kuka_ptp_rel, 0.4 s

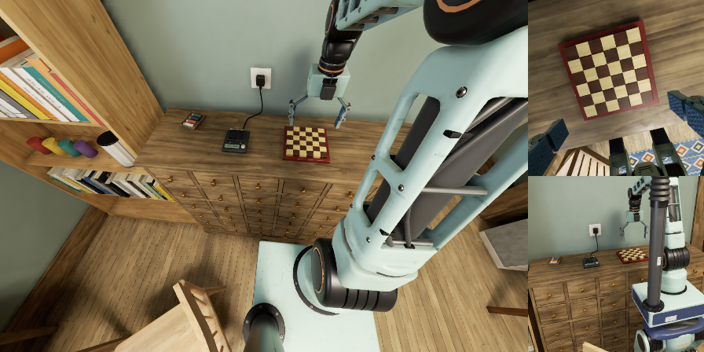R joints -2 13 1 103 -1 63 3, 475 20 137, 1 0 -100, 1 -100 0, 138. Torso joints 424. Base. Head 6 57. Camera -11 142 547, 54 5 -84, 10 -100 0

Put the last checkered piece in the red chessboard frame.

PTP_REL {A1 0.07, A2 -0.70, A3 -0.04, A4 0.47, A5 0.03, A6 0.19, A7 -0.12}
